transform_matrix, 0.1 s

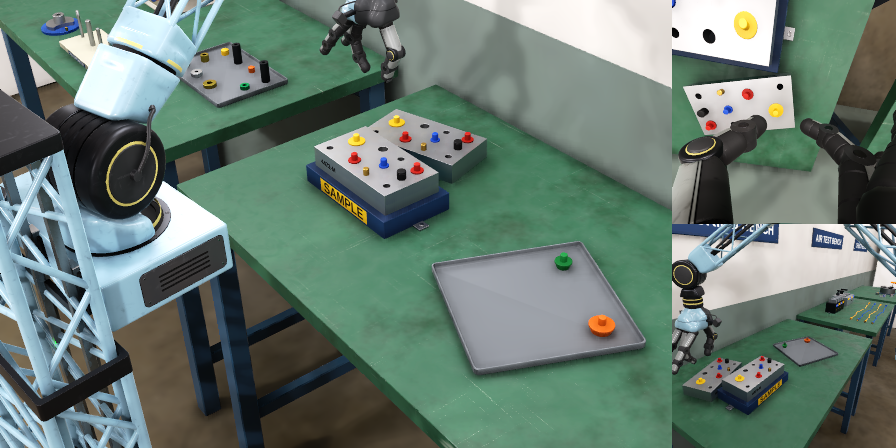R 800 246 188, 1 -1 -100, 0 100 -1, 41, tips 0 -34 176, 30 124 157, 0 31 178, -30 125 157. Camera -397 -1077 1040, 51 64 -57, 75 -66 -6
matrix: -1.000 0.005 0.007 0.800 0.005 1.000 -0.009 0.246 -0.007 -0.009 -1.000 0.188; gripper: 0.041; thumb: 0.000 -0.034 0.176; index: 0.030 0.124 0.157; middle: 0.000 0.031 0.178; ring: -0.030 0.125 0.157

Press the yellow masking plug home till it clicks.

matrix: -1.000 0.004 -0.002 0.784 0.004 1.000 -0.007 0.241 0.001 -0.007 -1.000 0.193; ring: -0.030 0.124 0.157
